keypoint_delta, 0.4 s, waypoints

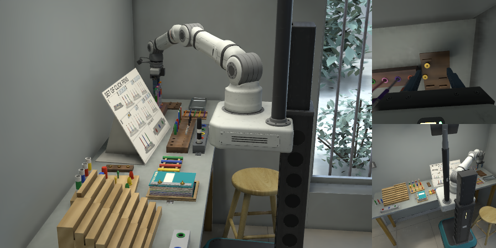R -157 659 2520, -1 100 2, 11 -2 99, 64. Base. Camera 1531, 0 32 95, 100 0 0

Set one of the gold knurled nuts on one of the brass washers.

R503570497502499495502502495 B500500500
